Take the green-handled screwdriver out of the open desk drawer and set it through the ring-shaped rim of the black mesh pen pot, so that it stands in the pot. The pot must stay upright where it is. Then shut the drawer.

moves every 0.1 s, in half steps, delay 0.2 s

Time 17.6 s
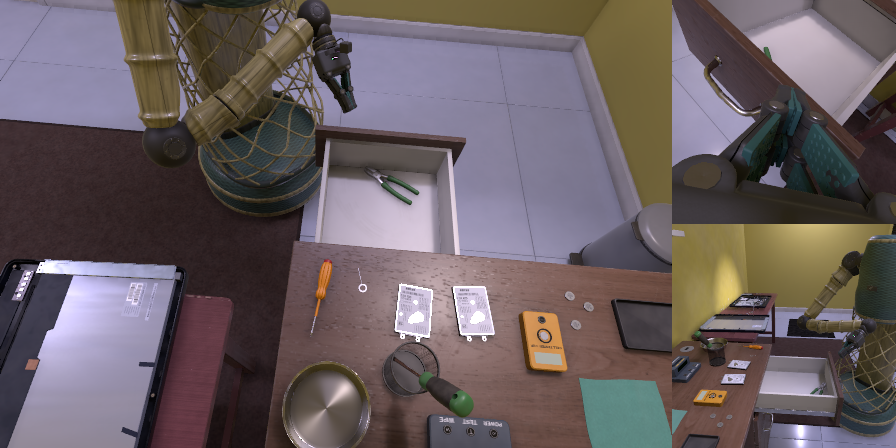C563 R518693436541560431414500449000e407683391

R499572498505500502500
R499548498
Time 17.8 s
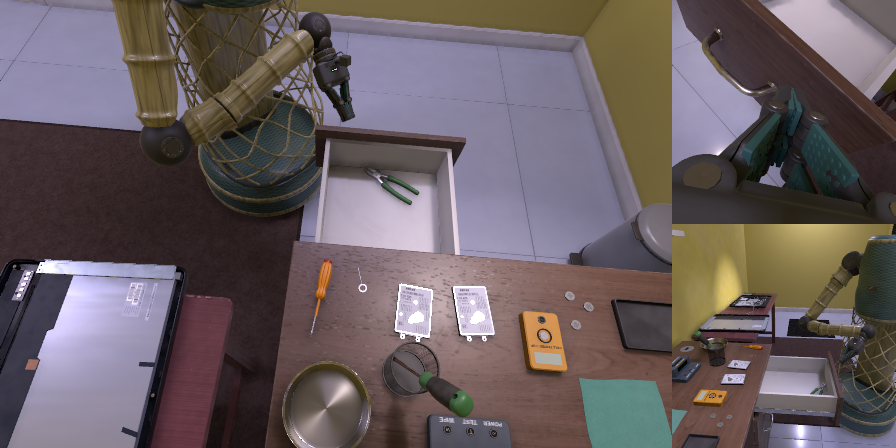C563 R518704437539562432414499449000e404684392

R497522499
hold
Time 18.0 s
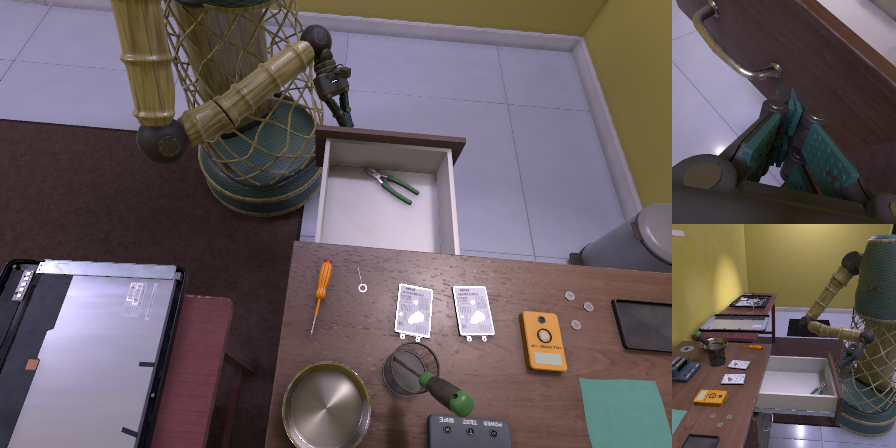C563 R518711437539564433414499449000e403685393

R497502499
hold
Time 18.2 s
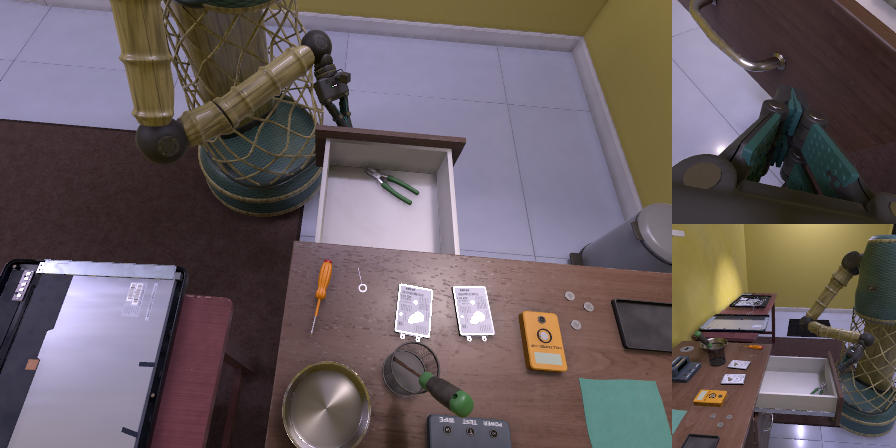C563 R518712437539564433414500449000e403685393

hold
R498502477
R497502456
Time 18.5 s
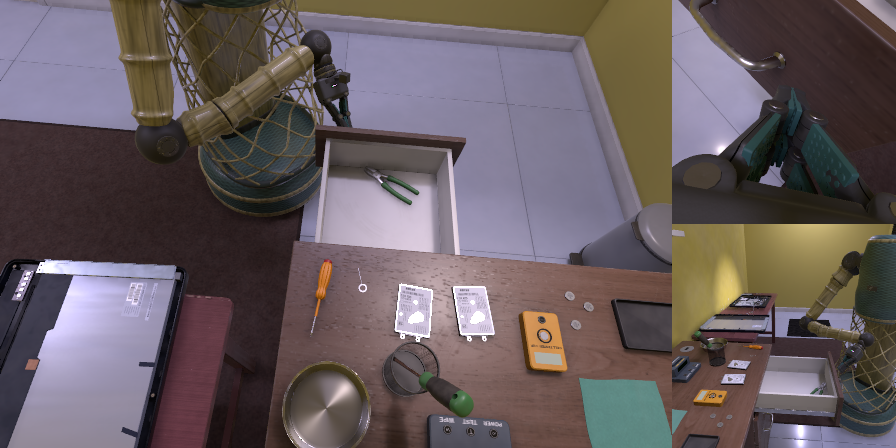C563 R518712437539564434414500449000e403685393

R494502445502500499500
R494500438
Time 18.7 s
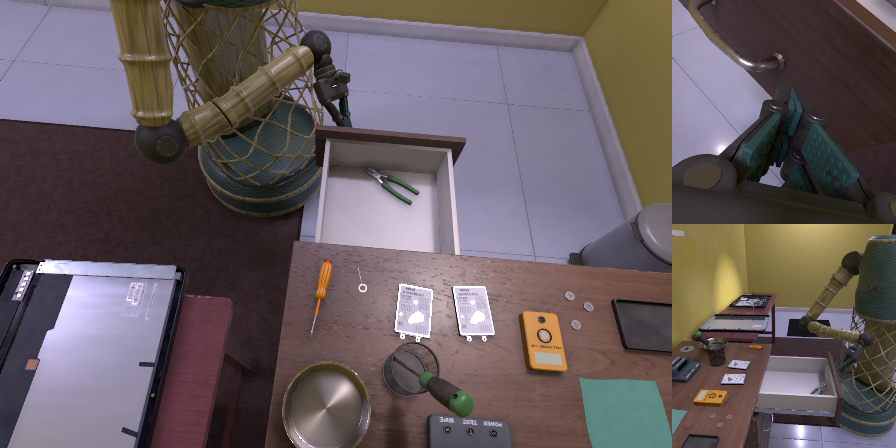C563 R518712434539564434414499449000e401683390

R492500422
R491500395e479468461
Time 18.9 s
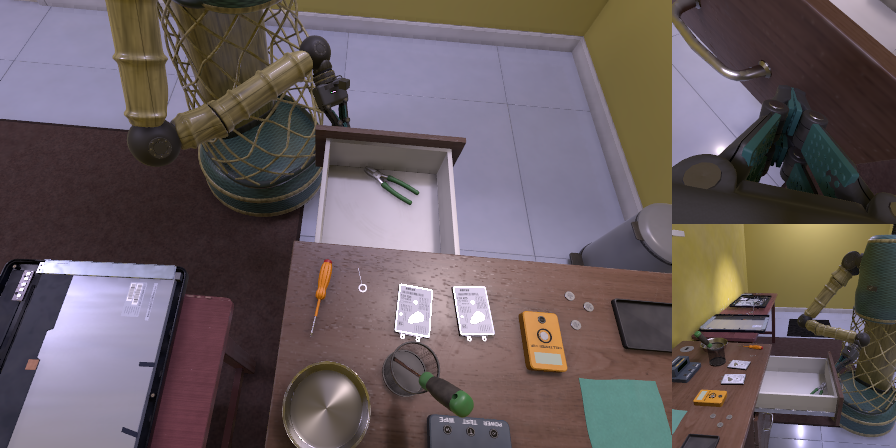C563 R518712429540565435414500448000e398680387

R490500382e476464460
R490500380e478462459
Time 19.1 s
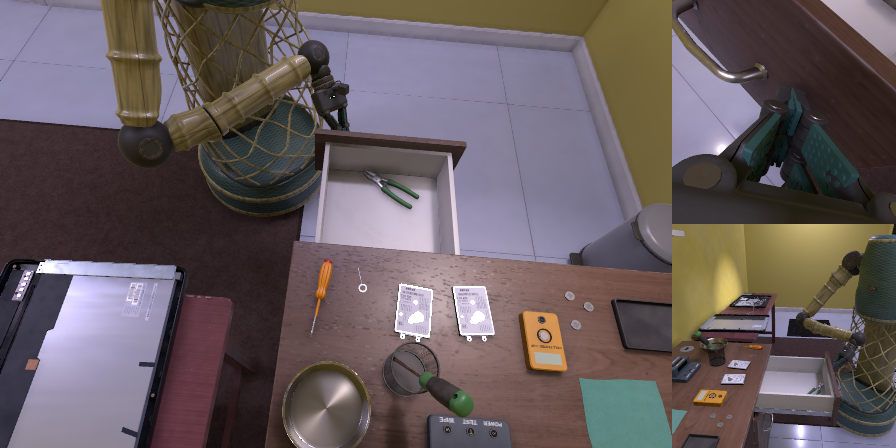C563 R517712421540565435415500448000e393676382

R490500380e479460461
R490500380e482460464
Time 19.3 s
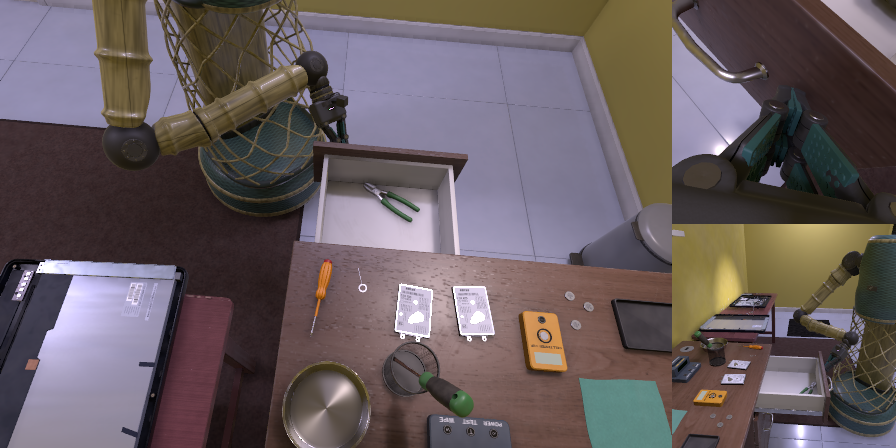C563 R516712410540565436415501448000e388671377

R491500378e485460465
R489500378e486462467
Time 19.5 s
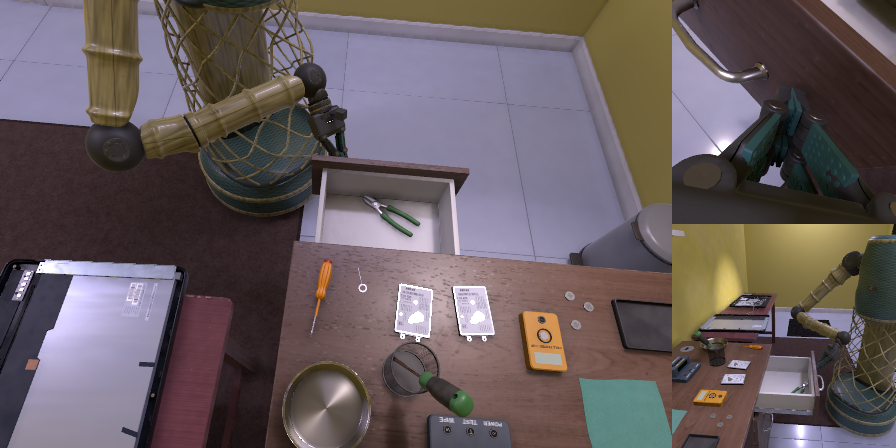C563 R515712399540565436415501448000e384666373

R490498380e487464471
R489498378e490466474
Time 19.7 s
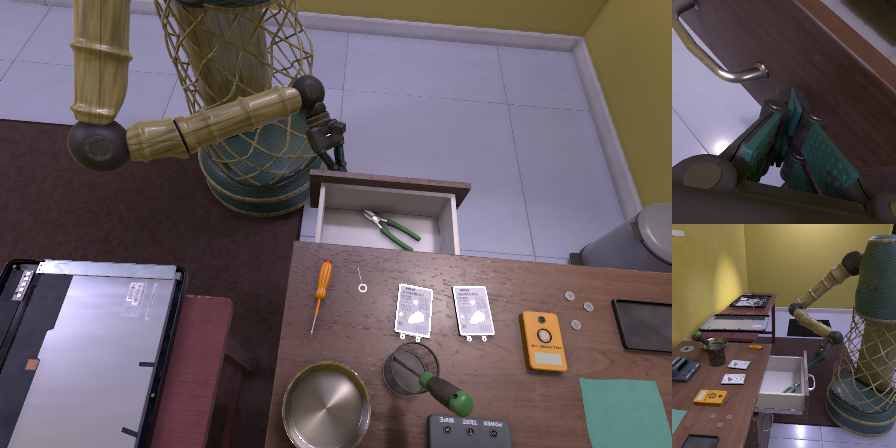C563 R515712388540565436415501448000e380660369

R490498380496504500500e493466475
R489498378e495468476
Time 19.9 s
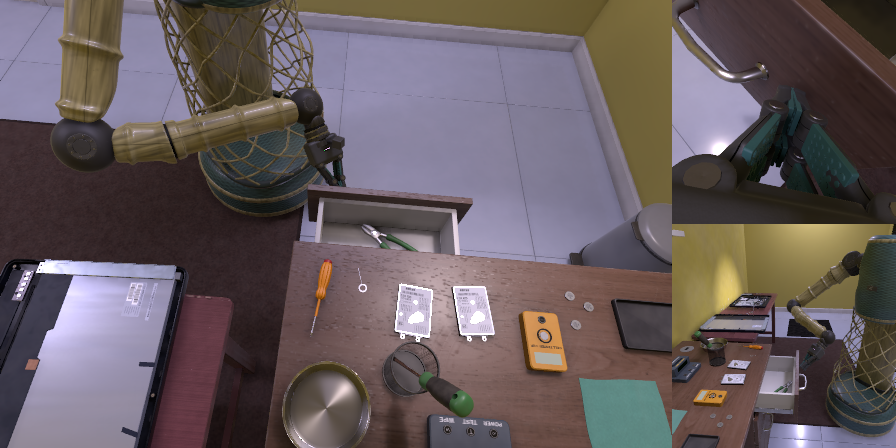C563 R514712376540565436415501448000e376656366

R488498381e496470478
R489498385e499472479
